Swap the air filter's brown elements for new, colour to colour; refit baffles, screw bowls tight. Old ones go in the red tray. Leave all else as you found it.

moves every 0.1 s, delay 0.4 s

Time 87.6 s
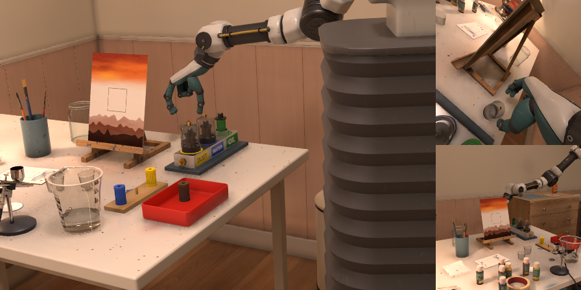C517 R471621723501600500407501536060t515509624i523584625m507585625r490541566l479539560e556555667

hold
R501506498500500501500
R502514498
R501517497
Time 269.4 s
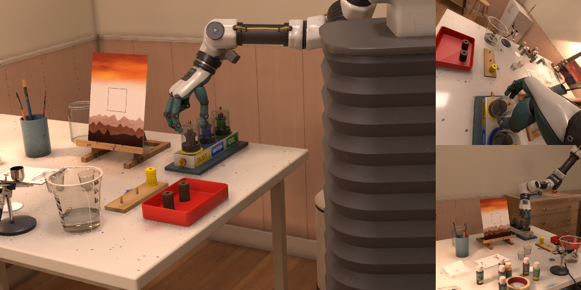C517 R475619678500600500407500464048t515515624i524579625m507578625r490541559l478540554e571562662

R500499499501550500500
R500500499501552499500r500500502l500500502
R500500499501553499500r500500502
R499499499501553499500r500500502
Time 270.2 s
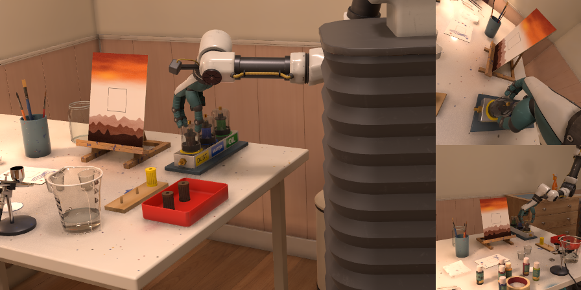C517 R475619678499600499450500587048t515515624i524578626m507578625r490541564l478539559e565574634

R501498498500552499500
R501497499500552499500
R501497499500538499500
R501497499500517499500
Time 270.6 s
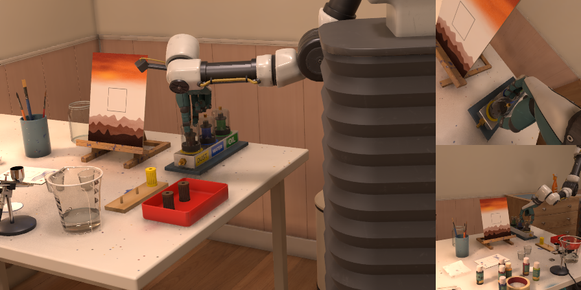C517 R474619679499600499524501597049t515515624i524578626m507578625r490540566l479539560e545569628

hold
R502497499
hold
Rt500503500i500497500m500497500
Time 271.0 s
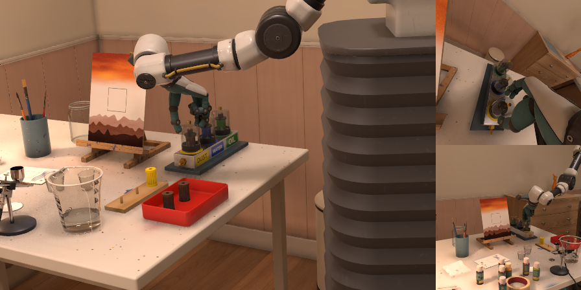C517 R474619679499600500580501559049t515515624i524578626m507579625r490540566l479539560e526556631

R500498499500498500500t500505500i500495500m500495500
R500498499500496500500t500505500i500495500m500495500
R501499499500481500500t500499500i500495500m500495500
R501499499500462500500t500504499i500498499m500498499
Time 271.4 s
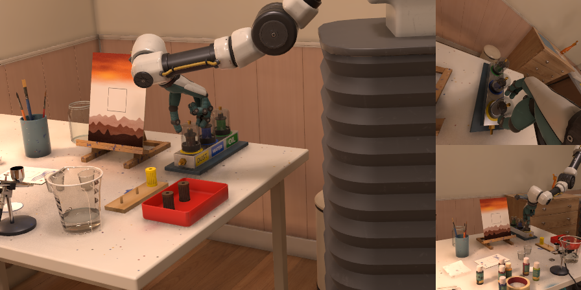C517 R474619678500600500582500557049t515515624i524578626m507579625r490540566l479539560e526556631

R501499498500450501500t500513498i499495499m500495498r500501498l500501498
R501498498500447501500t501521495i499492498m500492497r500500497l500500497
R501498499501447500500t500521496i499490499m499491498l501500497
R501498500501446500500i499489498m499490497r500500497l501500497
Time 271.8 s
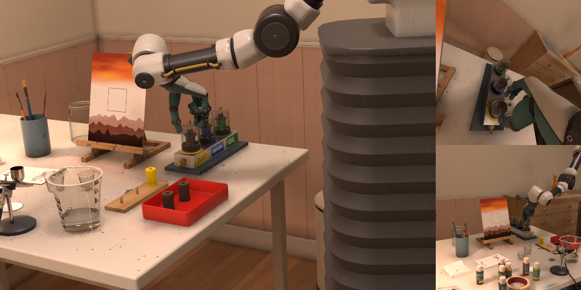C517 R474619679500600499570500572043t515516625i524574626m507574626r490540566l479539560e533562629

R502498500501446501500r500500497
R502498500500446501500l500500498
R502498500500445500500r500500497l500500498
R501498500500446500500
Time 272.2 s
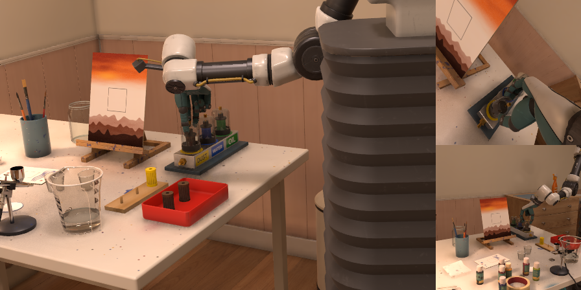C517 R474619678500600499510501599040t516519624i524574625m506574625r490540563l479539557e548570628

R501498500500448501500t498520496m500491498r499501497l500501498
R501498500500450501500
R501498500500451501500
R501498500500453500500r500501499l500501499
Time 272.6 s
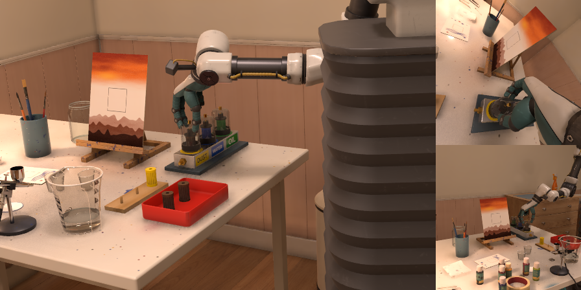C517 R474619678501600500429501570040t517519624i524573625m506574625r491540559l479539554e570573640

R501498501500455500500
R501498501500456500500
R501498501499456500500m500490497r500501499l500501499
R500498501499454500500
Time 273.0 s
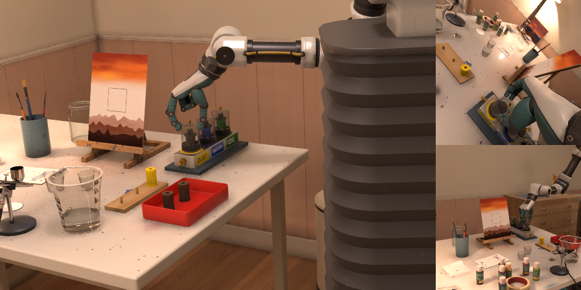C517 R474619678500600500401500514040t516519624i524573625m506574625r490541557l479540552e575568653

R500498501500452500500
R500498501500452500500
R500498501500454500500
R500498500500459500500
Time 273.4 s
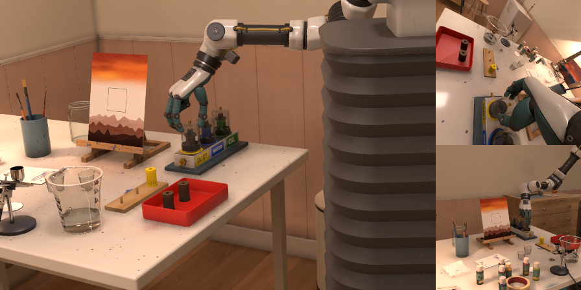C517 R474619678500600501413500451040t515519624i524574625m506575625r490542557l478541551e568561663

R500498499500474499500
hold
R500498499500498500500
hold
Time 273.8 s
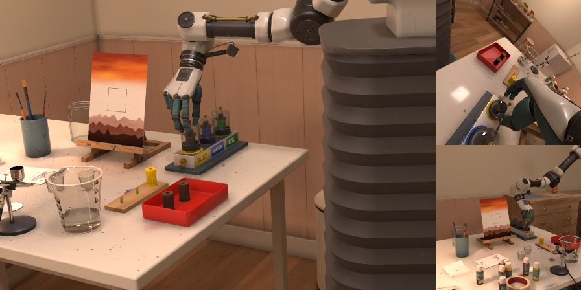C517 R474619678499600500471500404040t515520624i524574625m506575625r490542556l478542551e541553661

hold
R500498499500501500500t499514497i499492499m500492498r500501500
R500498499500503500500t500505499i500497499m500497499
R500498499500507500500t500499500i500501500m500501500r500499500
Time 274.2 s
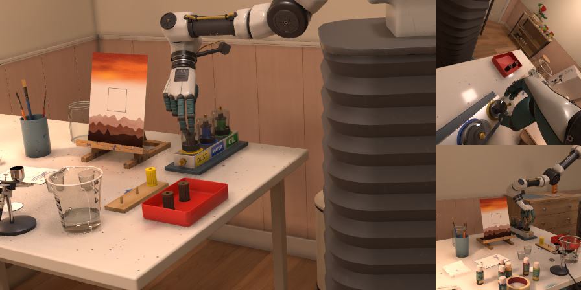C517 R474619678500600500486500401040t515520624i524574625m506575625r490542556l478542551e537551660

R500498500500513500500t500497500i500503500m500503500r500499500
R500498500500526500500t500497500i500504500m500504500
R501498500500539500500
R502498498500546500500m500501500
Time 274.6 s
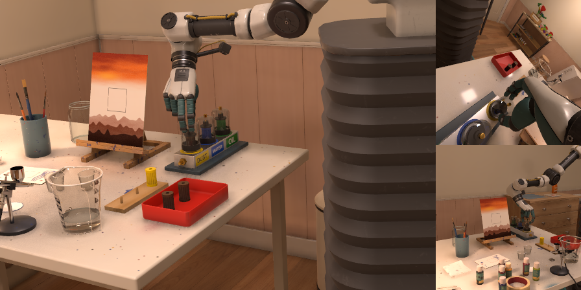C517 R474619678500600500484500401041t515519624i524574625m507575625r490543556l478542551e538551660

R502498498500548501500t500499500r500499502l500499501
R501498498500547501500i499500500m500499500r500499506l501498505
R501498498500545501500r500499505l500499504
R500498498500544501500l501498504
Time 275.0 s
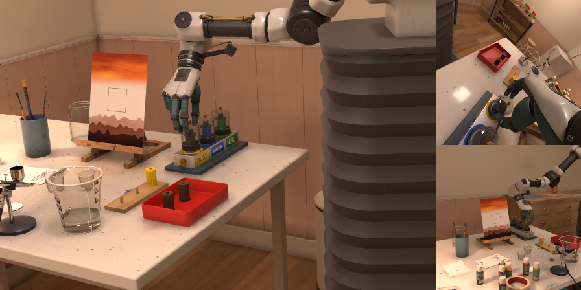C517 R474619679500600500450501413048t515516624i525578625m507579625r490542556l478542551e551556663

R500499498500545501500r500500502l501498503
R500499499500546500500r500500502l501499503
R500499499500547500500r500500502
R500499499501550500500r500500502
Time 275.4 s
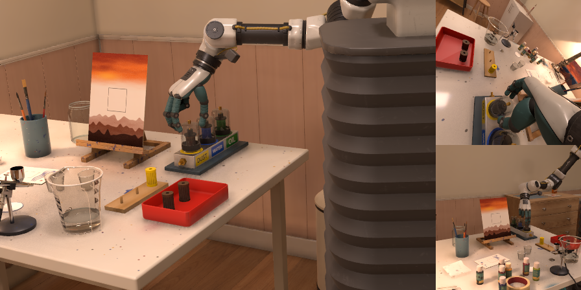C517 R474618679500600500407500464049t515515624i524578625m507579625r490541561l478540555e570562662

R500499499501552499500r500500502l500500501
R499499499501552499500l500500501
R499499499501552499500r500500502l500500501
R500500499501553499500
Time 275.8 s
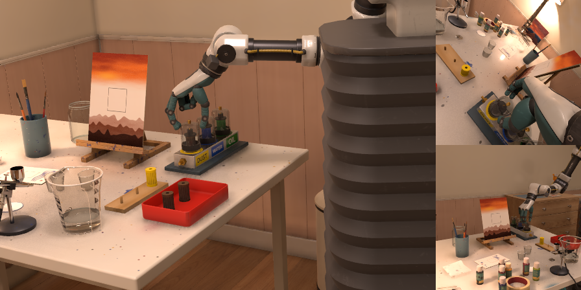C517 R475618678499600499407500538048t515515624i524578625m507578625r490540564l479539558e574572645

R500499499501553499500
R500499499500552499500
R500498499500553499500
R500498499500553499500
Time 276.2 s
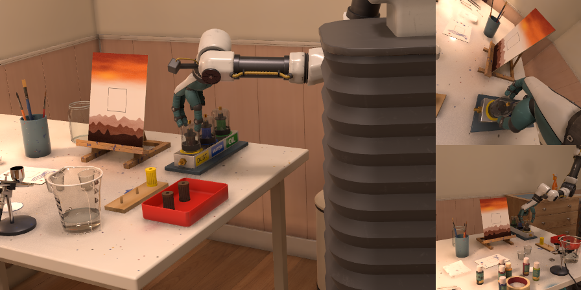C517 R474618678499600499451500587048t515515624i524578625m507578625r490540565l479539559e564574634

R500498499500552499500
R501497499500551499500
R502496499500536499500
R502497499500515499500
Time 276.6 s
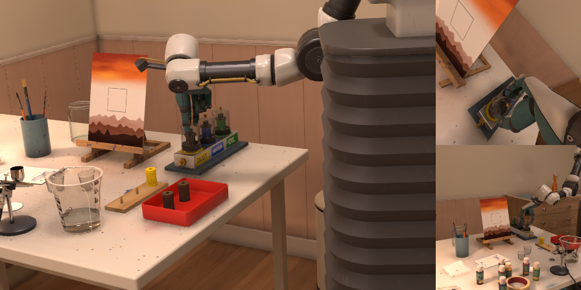C517 R474619678499600499535501594048t515515624i524578625m507578625r491540566l479539559e539566628

hold
hold
hold
hold
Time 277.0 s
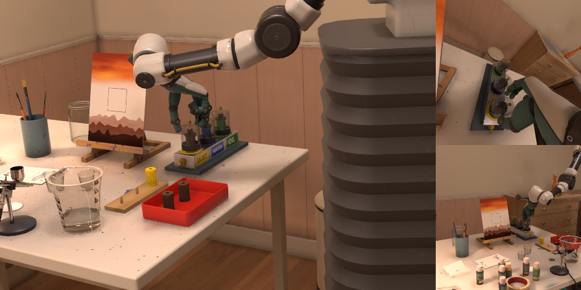C517 R474619678500600500582500557048t515515624i524578625m507578625r491540566l479539559e526556631

R500498499500498500500t500505500i500495500m500495500
R500498499500493500500
R501498499500476500500t500505500i500495500m500495500
R501498499500459501500t499500500i501500500m500499500
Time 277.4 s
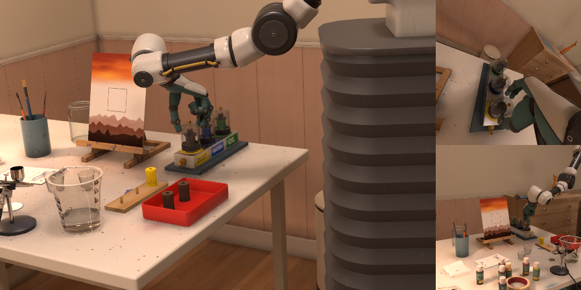C517 R474619678500600500582500557049t515515624i524578625m507578625r491540566l479539559e526556631

R502498499501450501500t500508499i500497500m500496499r500500499l500500499
R502498499501448500500t500516497i499493499m500493498r500500497l500500498
R501499499501448500500t500521495i499490498m500490497l501500497
R501499500500449500500r500500497
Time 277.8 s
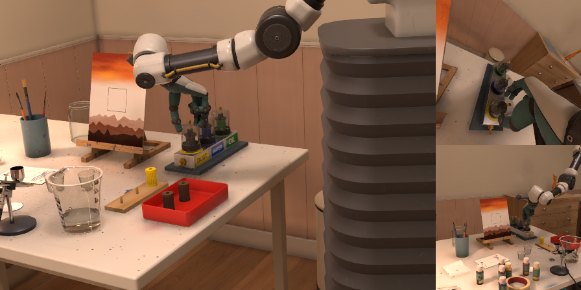C517 R474619678500600499572500569043t516517625i524575625m506575626r491540566l479539559e529559630

R501498500500448501500t500521496i499489498m499489497r499500497l501501497
R501498500500448501500
R501498500500448501500r500500497l500500498
R501498500500449500500t499521495m500490497l500500498
